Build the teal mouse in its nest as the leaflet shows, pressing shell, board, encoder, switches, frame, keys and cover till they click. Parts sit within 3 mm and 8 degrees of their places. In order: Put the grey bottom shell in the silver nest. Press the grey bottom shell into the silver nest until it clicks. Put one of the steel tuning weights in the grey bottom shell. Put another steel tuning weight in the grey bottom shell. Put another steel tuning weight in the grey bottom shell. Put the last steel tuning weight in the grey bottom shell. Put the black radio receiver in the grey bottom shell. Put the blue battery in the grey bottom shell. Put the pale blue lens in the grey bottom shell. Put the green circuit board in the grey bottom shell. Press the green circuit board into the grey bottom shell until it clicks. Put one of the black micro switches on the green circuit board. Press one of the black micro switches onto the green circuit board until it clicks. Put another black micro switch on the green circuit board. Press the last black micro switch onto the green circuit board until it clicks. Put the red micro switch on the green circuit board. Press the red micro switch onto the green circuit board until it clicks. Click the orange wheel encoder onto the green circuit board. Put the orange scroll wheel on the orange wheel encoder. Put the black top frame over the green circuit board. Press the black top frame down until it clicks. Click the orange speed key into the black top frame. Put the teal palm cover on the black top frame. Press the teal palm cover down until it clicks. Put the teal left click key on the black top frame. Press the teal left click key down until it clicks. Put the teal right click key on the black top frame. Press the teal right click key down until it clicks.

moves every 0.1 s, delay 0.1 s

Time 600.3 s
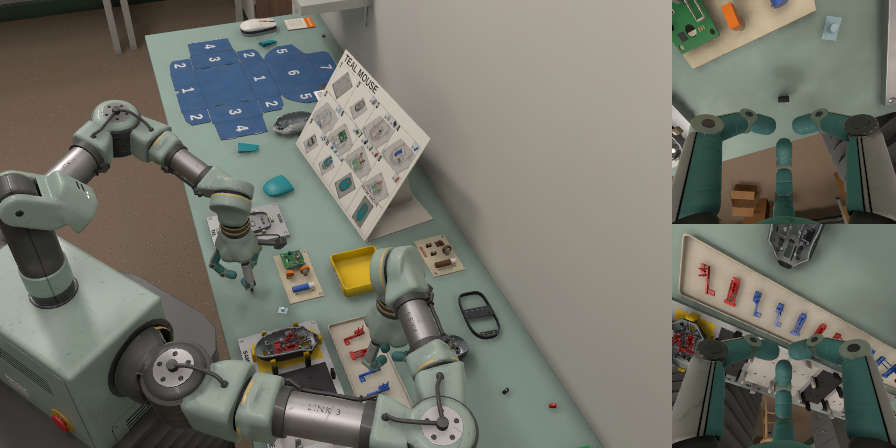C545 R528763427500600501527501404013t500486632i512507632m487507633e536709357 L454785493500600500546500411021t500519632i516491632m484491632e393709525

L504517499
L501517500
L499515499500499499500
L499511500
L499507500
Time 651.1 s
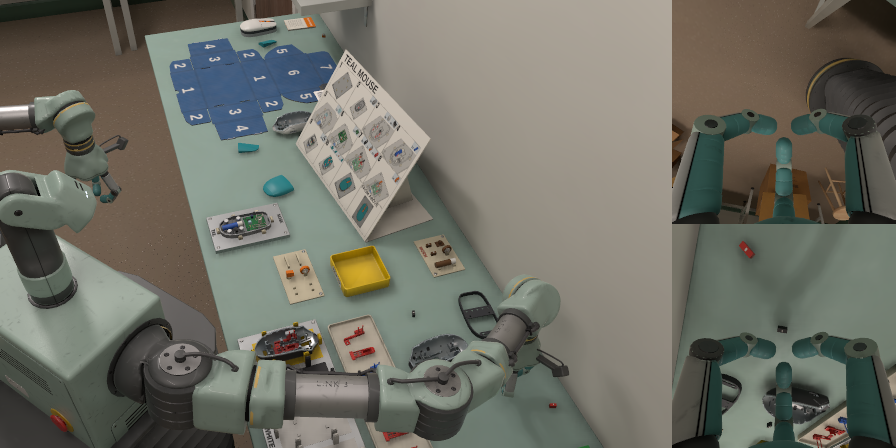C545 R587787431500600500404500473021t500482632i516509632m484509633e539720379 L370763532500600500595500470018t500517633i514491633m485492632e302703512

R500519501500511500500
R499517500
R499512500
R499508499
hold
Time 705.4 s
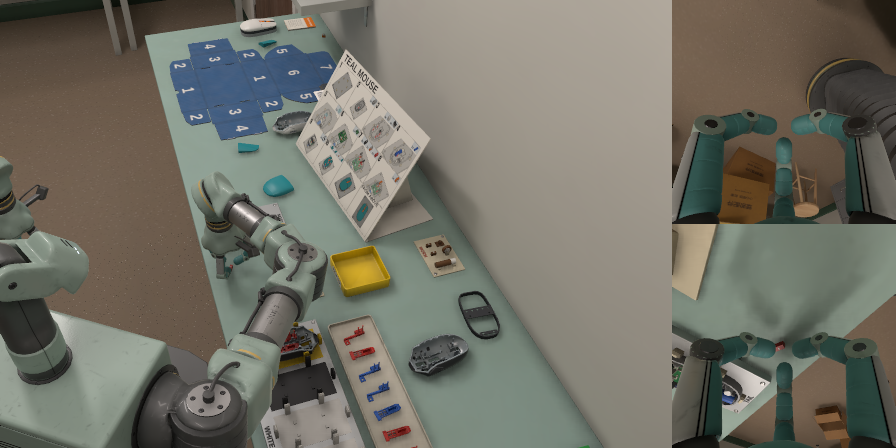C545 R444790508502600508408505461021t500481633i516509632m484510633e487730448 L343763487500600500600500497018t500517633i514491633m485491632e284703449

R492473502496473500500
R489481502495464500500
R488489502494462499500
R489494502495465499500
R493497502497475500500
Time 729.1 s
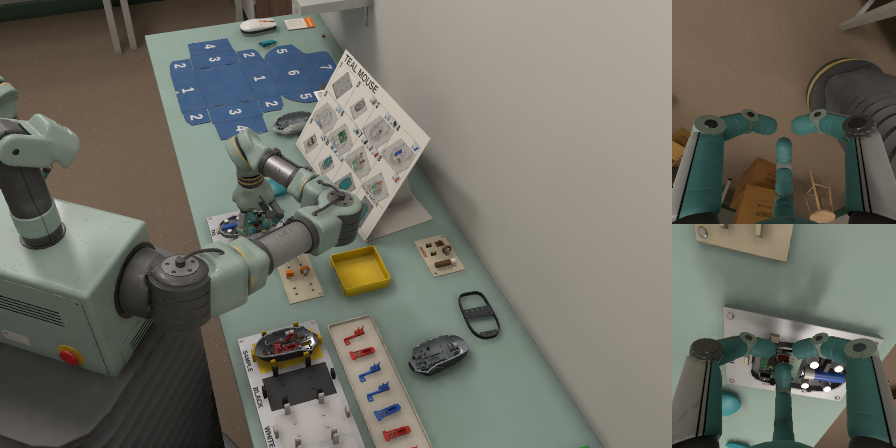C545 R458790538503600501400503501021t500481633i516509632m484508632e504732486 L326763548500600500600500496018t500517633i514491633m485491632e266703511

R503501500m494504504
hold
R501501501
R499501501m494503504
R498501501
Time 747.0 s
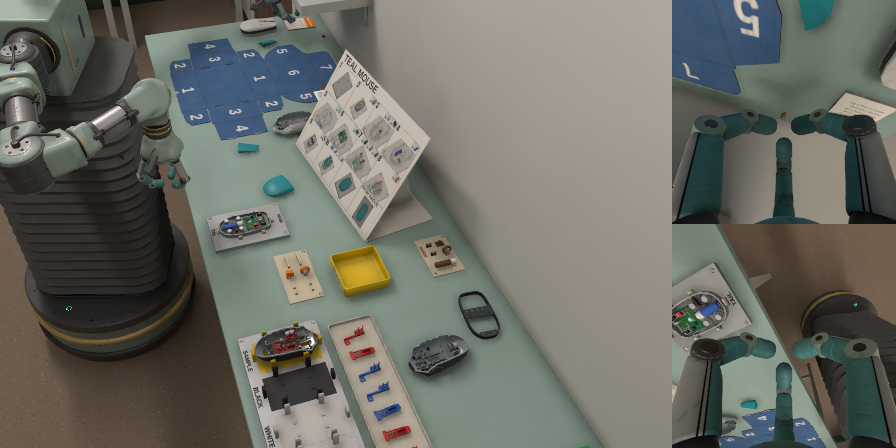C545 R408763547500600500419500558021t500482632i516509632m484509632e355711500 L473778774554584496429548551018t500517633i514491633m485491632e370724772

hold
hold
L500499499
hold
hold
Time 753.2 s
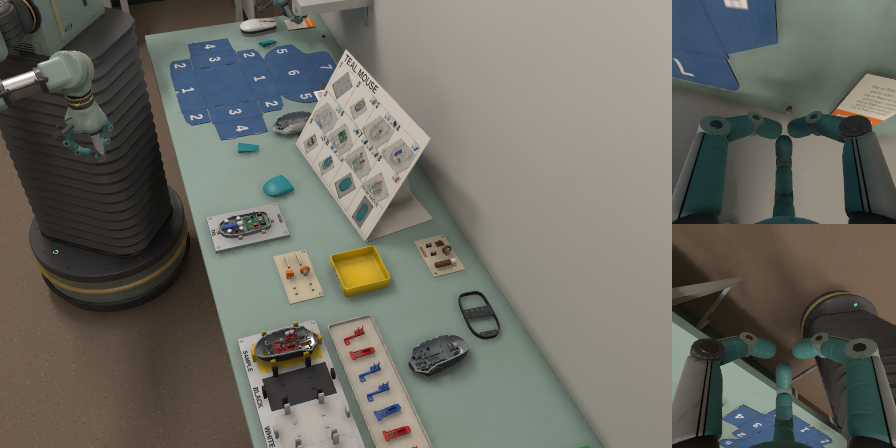C545 R359763573500600500443500582021t500482632i516509632m484509632e294711546 L479779774557582494438547563008t500513631i510495630m490494630e383729811

L524506507513538494500
L524512507513538492500
L523516507511536491500
L519519506509531491500
L515518506506525492500
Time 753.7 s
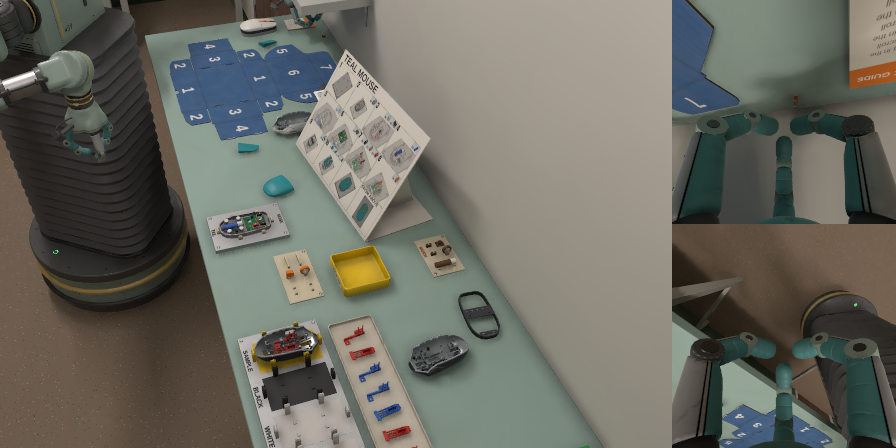C545 R359763573500600500443500582021t500482632i516509632m484509632e294711546 L490784777556579477486537592015t500516633i513493633m487492632e388732806

L510514504504518493500
L506509502503512495500
L503504501502507497500
hold
hold
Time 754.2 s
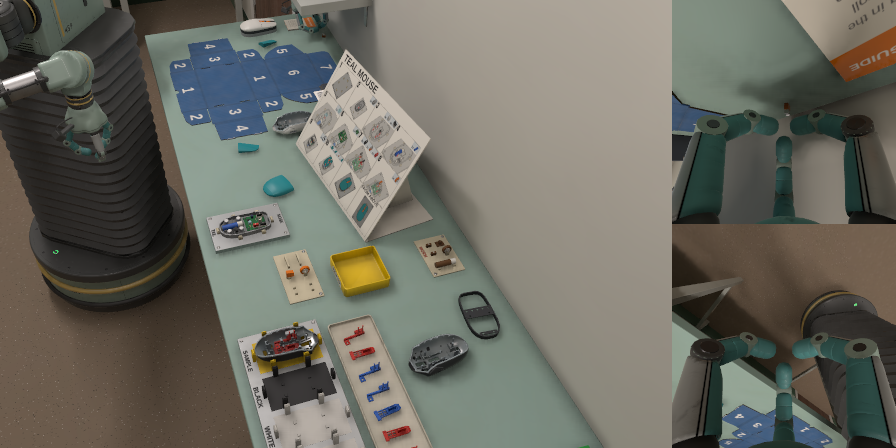C545 R359763573500600500443500582021t500482632i516509632m484509632e294711546 L494789778556576468509532594015t500516633i513493633m487492632e391736802

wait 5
L498498500
hold
hold
hold
L499499499
L500500499
L502502499500501500500
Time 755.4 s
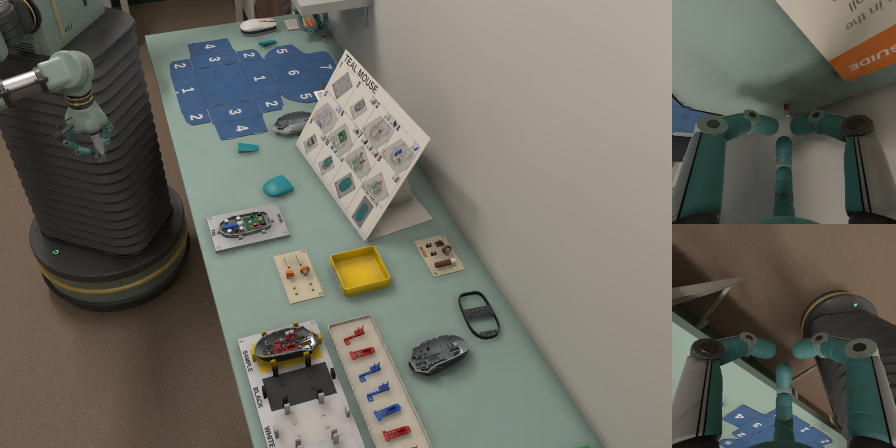C545 R359763573500600500443500582021t500482632i516509632m484509632e294711546 L494789778556577468510532594015t500516633i513493633m487492632e391736802

L504503499
L505503498500502500500
L505503498
L504503498500502500500
L504503499
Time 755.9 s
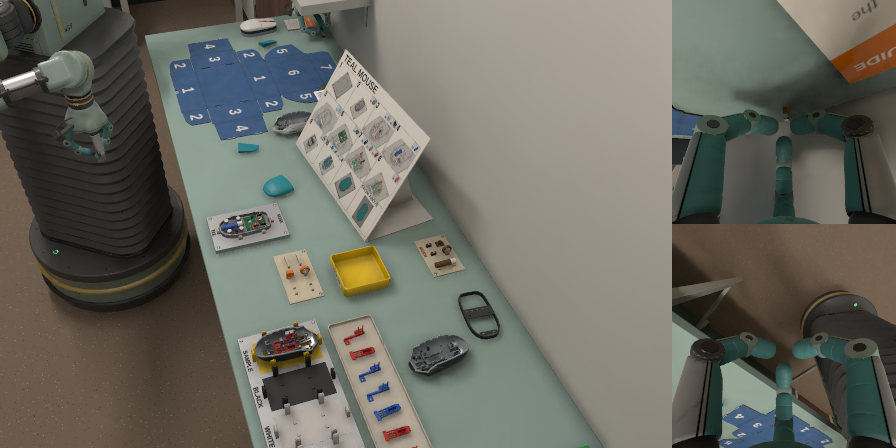C545 R359763573500600500443500582021t500482632i516509632m484509632e294711546 L496791777555577467512532594015t500516633i513493633m487492632e393737799

L502504499
L501504499
L500504500
L500503500
L499502499
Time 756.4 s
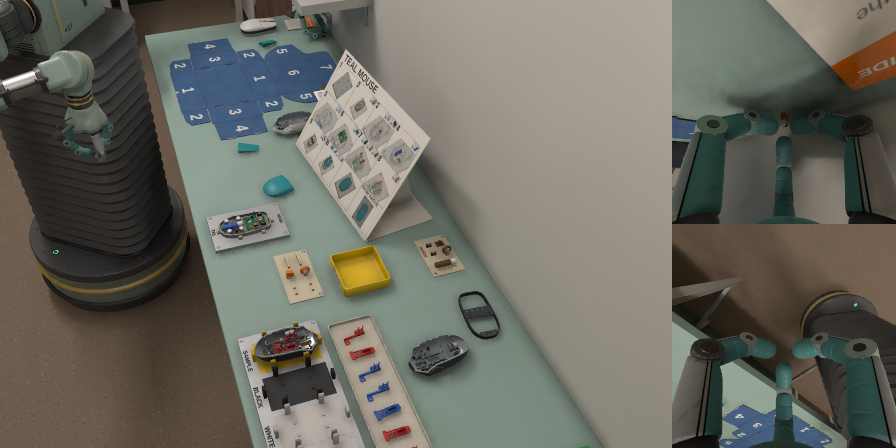C545 R359763573500600500443500582021t500482632i516509632m484509632e294711546 L497793777555577467512532594015t500516633i513493633m487492632e395738797

L499501499
hold
L499499500
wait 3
Lt500495500i495503500m504502500
hold
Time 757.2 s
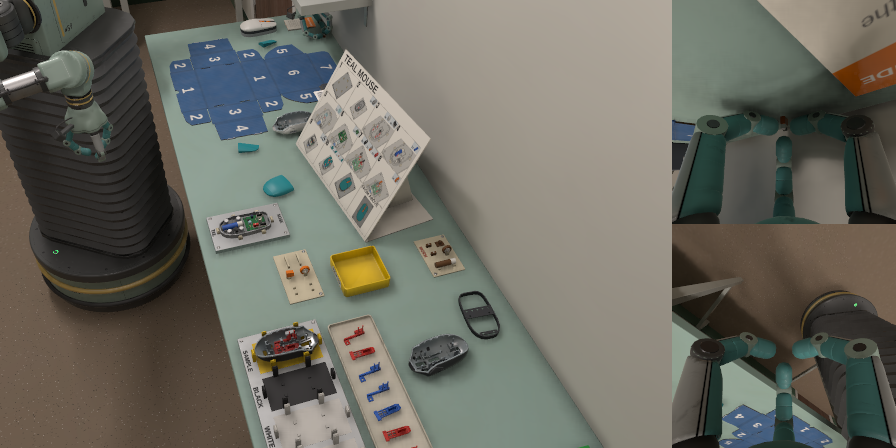C545 R359763573500600500443500582021t500482632i516509632m484509632e294711546 L497794777555577467512532594015t500516633i513493633m487493632e395738796

Lt500495500i495503500m504502500
Lt500495500i495503500m504503500
Lt500500499i499500499m504503500
Lt500501499m504503500
Lt500498499i498502498m501500500
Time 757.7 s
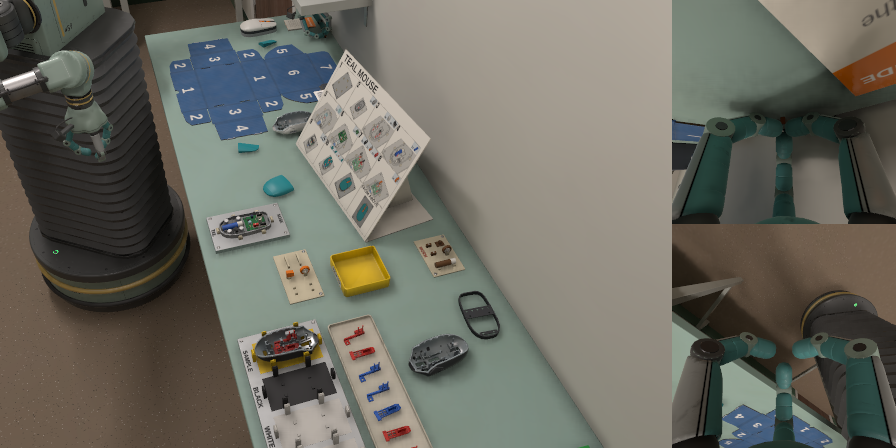C545 R359763573500600500443500582021t500482632i516509632m484509632e294711546 L497794777555577467512532594003t500511633i508494634m493496633e395738796

Lt500495498i495504497m502501498
L498498500m501500498
L498496500
L497492500t500497498i497504497m502501498
L495488500
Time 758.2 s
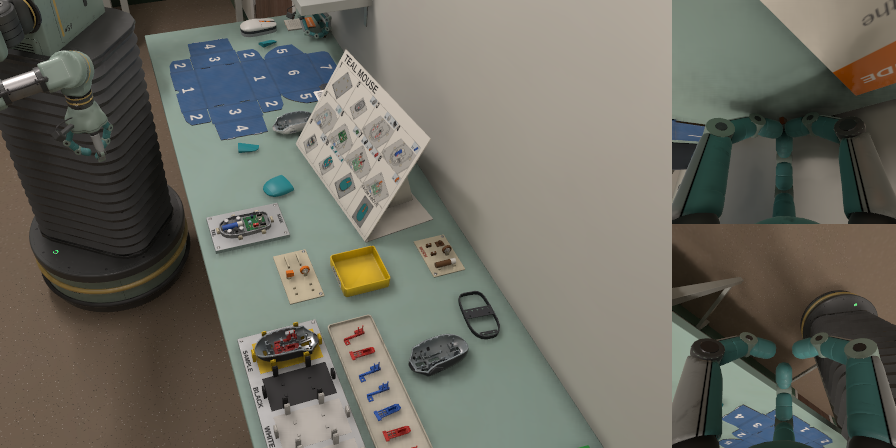C545 R359763573500600500443500582021t500482632i516509632m484509632e294711546 L497793777555577467512532594002t500510633i507494633m493496632e395738797

L491483499
L486479498
L483479498
L487485498
hold
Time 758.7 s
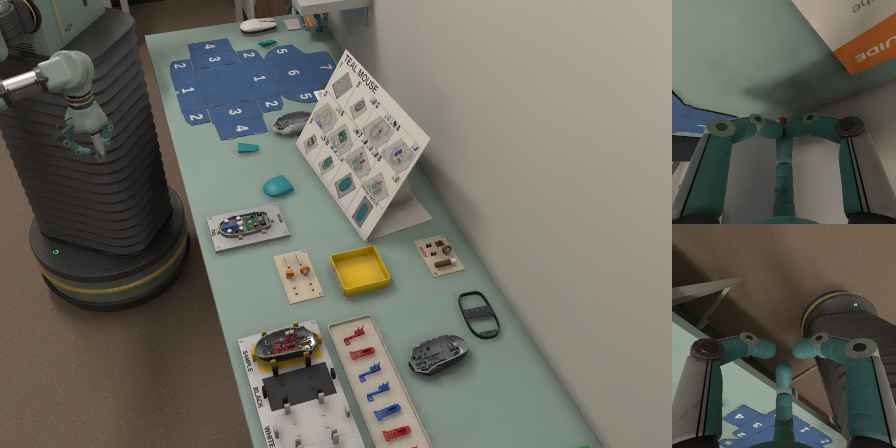C545 R359763573500600500443500582021t500482632i516509632m484509632e294711546 L493787776555577467512532594002t500510633i507494633m493496632e390734803

hold
Lt500496498i498505498
hold
L498498500
L496496499
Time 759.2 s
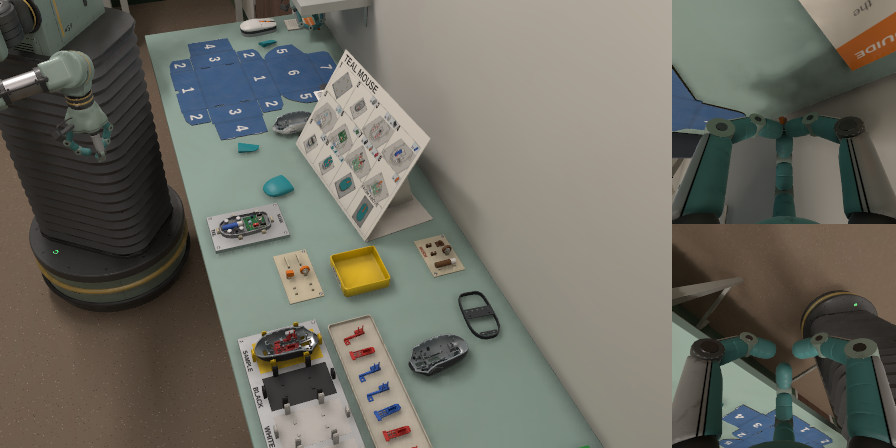C545 R359763573500600500443500582021t500482632i516509632m484509632e294711546 L492786776555577467512532594002t500510633i507494633m494497632e390734804

L493493497i497506497
L487487494
L480482490t500496497m502501498
L472477485
L465474481
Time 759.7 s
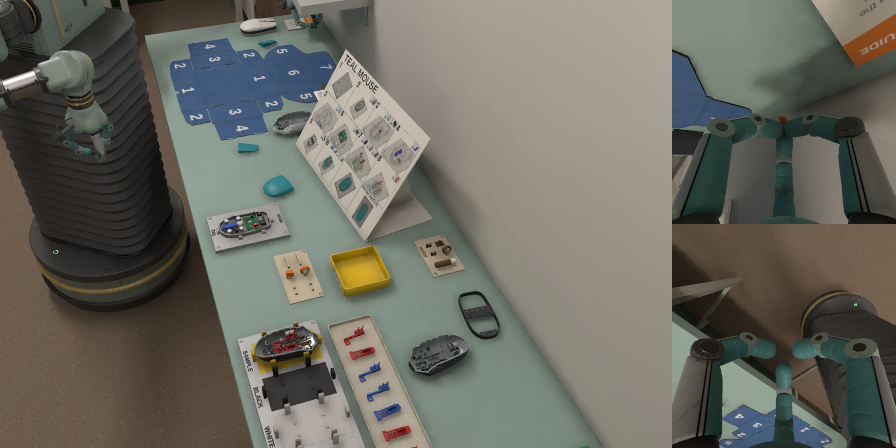C545 R359763573500600500443500582021t500482632i516509632m484509632e294711546 L488782774555577467512532594002t500510633i507494634m494497631e386731809

L460476476
L457481473
L457488470
L457493469
L459496468
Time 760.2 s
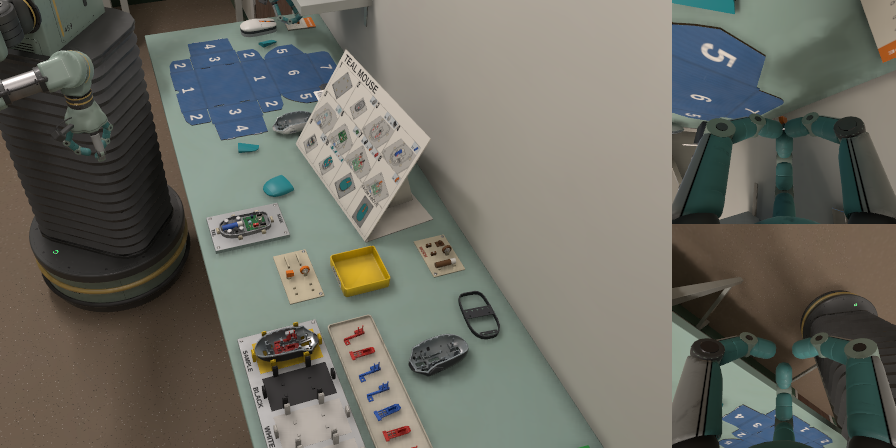C545 R359763573500600500443500582021t500482632i516509632m484509632e294711546 L474775765555577467512532594002t500510633i507494634m494497631e378726816

L460498467500502501500
L461499466501507502500
L463498466503514504500
L465498465505526506500
L467498464508536508500
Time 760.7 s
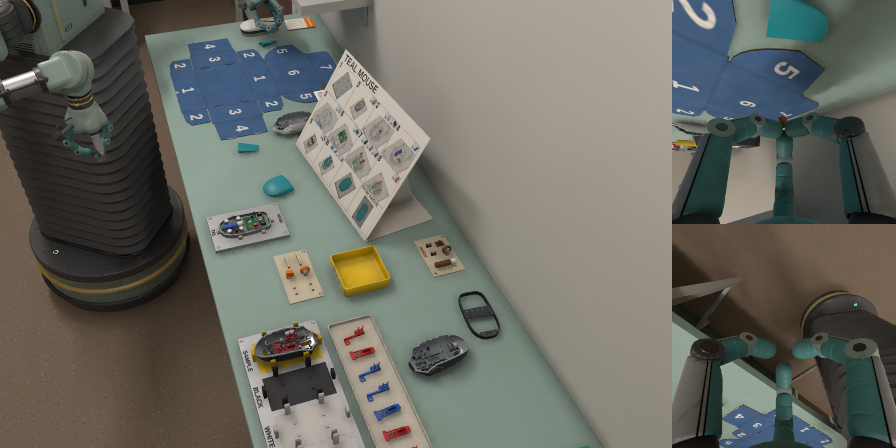C545 R359763573500600500443500582021t500482632i516509632m484509632e294711546 L457774752552578465517531594002t500510633i507494634m494497631e374724819

L470498463511547509500e528503481
L472498462515554509500
L473497460517561507500
L473497458520565505500
L473497456521568501500
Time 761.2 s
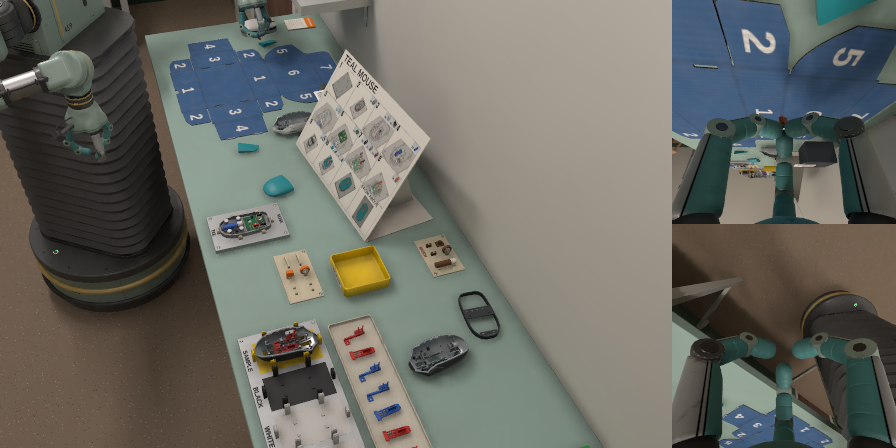C545 R359763573500600500443500582021t500482632i516509632m484509632e294711546 L443775735512590459574520564002t500510633i507494634m494497631e389725807

L474497454522569498500
L475497454521568494500
L475497455519566491500
L478497459515559489500
L481498465511550489500
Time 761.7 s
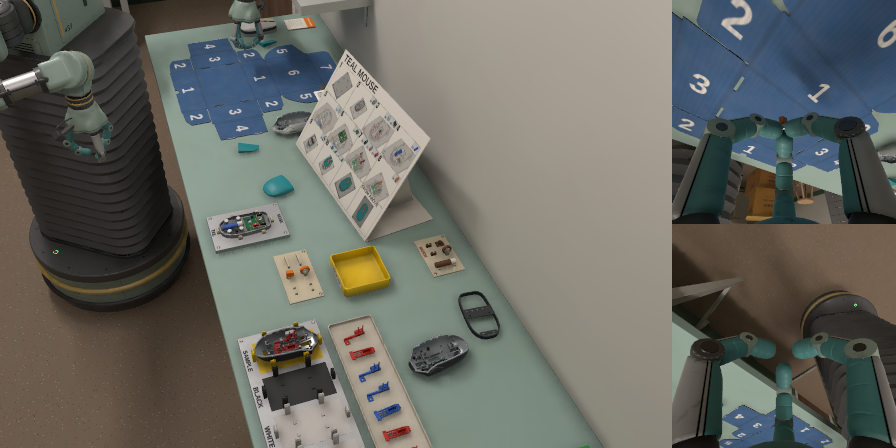C545 R359763573500600500443500582021t500482632i516509632m484509632e294711546 L432774717491599489598507480002t500510633i507494634m494497631e407718785

L486499474507538491500
L490499483505526493500
L494499490502516496500
L497499495501508498500
hold
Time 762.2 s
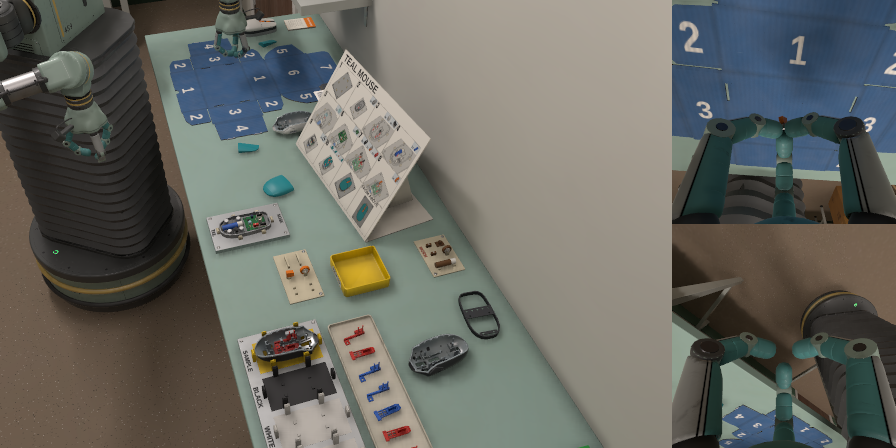C545 R359763573501600500443500582021t500482632i516509632m484509632e294711546 L428774708499600500580501440002t500510633i507494634m494497631e411715777

hold
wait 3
L499499502
hold
hold
hold
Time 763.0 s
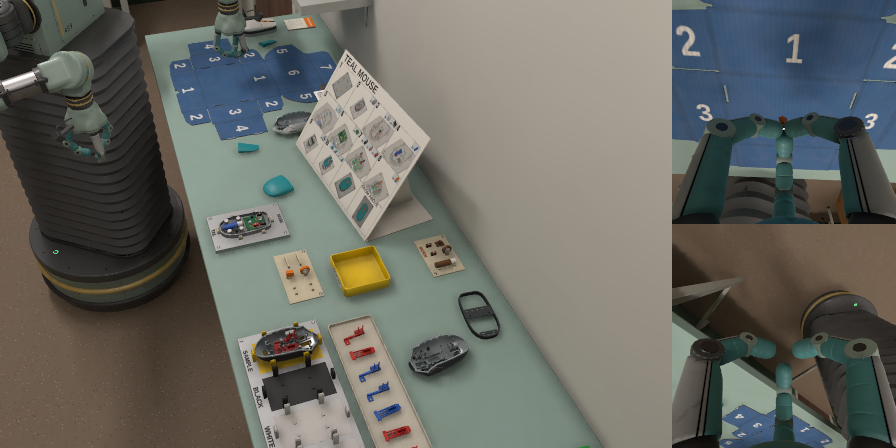C545 R359763573500600500443500582021t500482632i516509632m484509632e294711546 L428774708500600500578501438002t500510633i507494634m494497631e411715776

L500499501
B501498501
B504493502
B507486505
B511479508
B515472510
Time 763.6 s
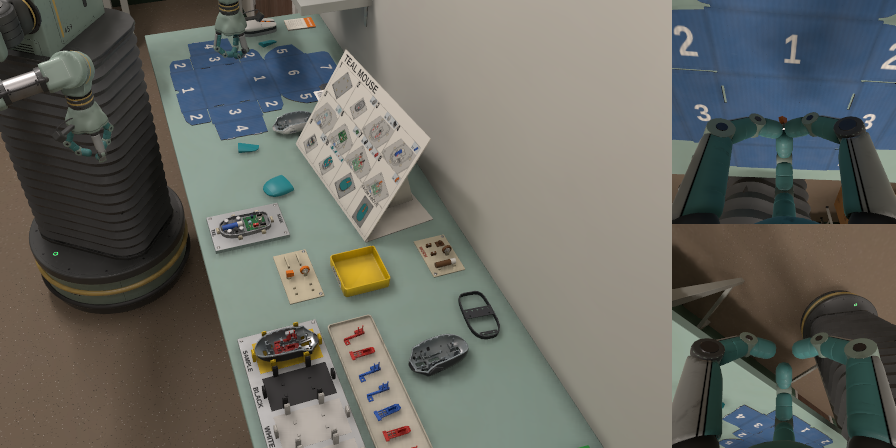C545 R361763570501600500442501581021t500482632i516509632m484509632e297711540 L428775706500600500579500439002t500510633i507494634m494497631e411715772

B519465512
B522459515
B525454517
B528450518
B530445520
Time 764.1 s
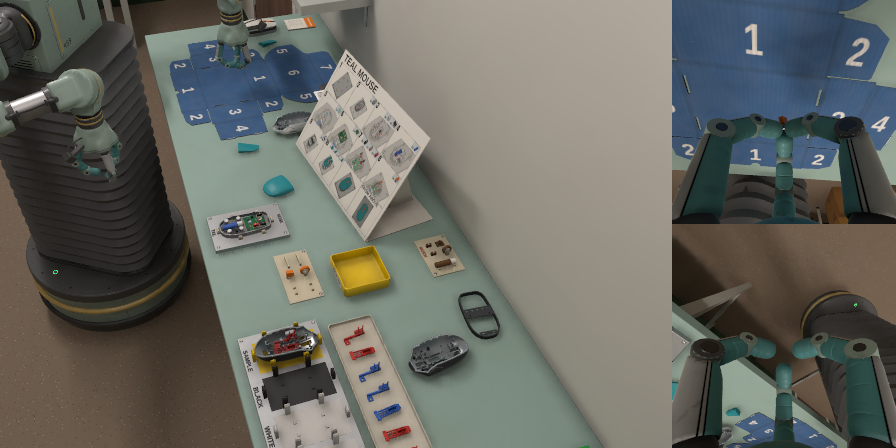C545 R371763553500600500438500579021t500482632i516509632m484509632e307711522 L432775691500600500582500442002t500510633i507494634m494497631e411715758

B532442521
B533439522
B534438523
B535436524
B535436523
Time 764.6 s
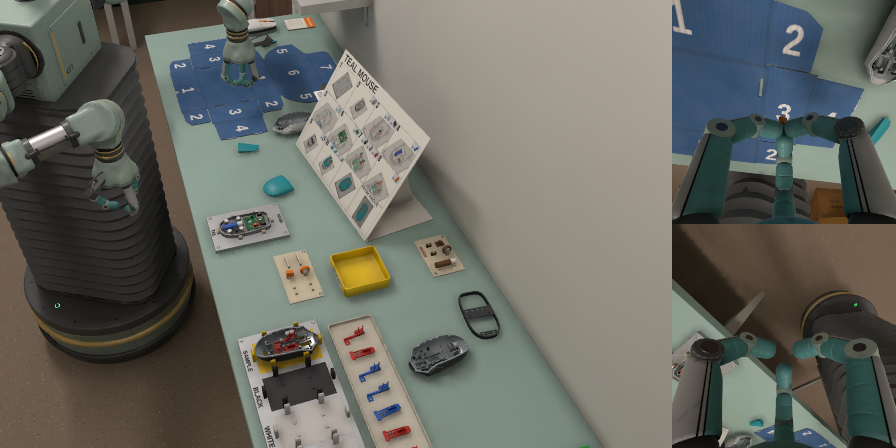C545 R391763521500600500431500573021t500482632i516509632m484509632e333711481 L440774664500600500586501450002t500510633i507494634m494497631e414715726

B535437523
B534438522
B533440522
B531443521
B529447520
